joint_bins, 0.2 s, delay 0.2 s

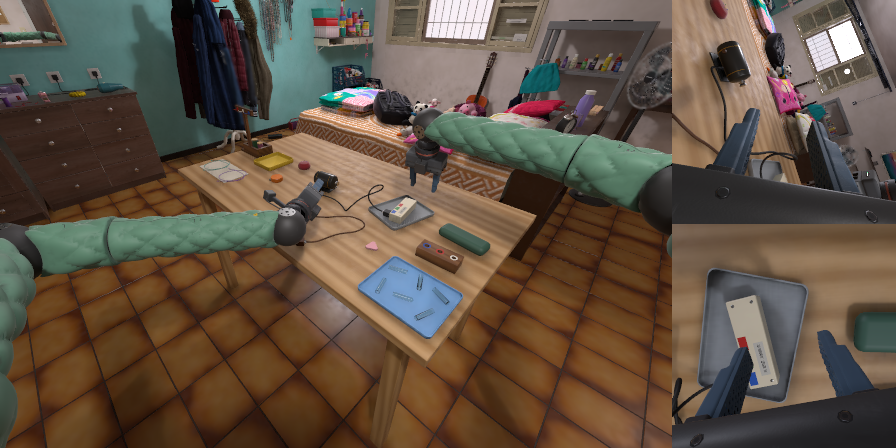R joints 93 23 -94 71 79 -83 74, 1006 -102 134, 23 -11 -97, -43 -90 0, 60. L joints 71 55 -86 119 -14 -62 -33, 860 220 164, 100 -5 -6, 1 -60 80, 44. Torso joints 551. Camera 151 19 566, 80 15 -58, 19 -98 0

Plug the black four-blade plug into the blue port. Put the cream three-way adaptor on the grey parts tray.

done
